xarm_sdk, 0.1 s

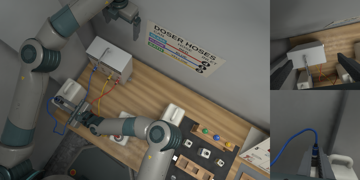R 357 358 1022, -6 97 -22, 100 7 1, 15. L 752 239 1264, 0 0 -100, 0 -100 0, 128. Camera 422 -56 2000, 20 13 -97, 57 -82 0
right.set_servo_cartesian([357.4, 358.4, 1022.0, 177.4, -77.0, 96.4])
right.set_gripper_position(99)
left.set_servo_cartesian([751.9, 239.2, 1263.6, -180.0, 0.1, 0.1])
left.set_gripper_position(850)

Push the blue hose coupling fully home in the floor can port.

right.set_servo_cartesian([357.0, 358.1, 1022.5, 179.0, -74.4, 95.0])
right.set_gripper_position(0)
left.set_servo_cartesian([753.0, 240.9, 1262.8, -180.0, 0.1, 0.1])
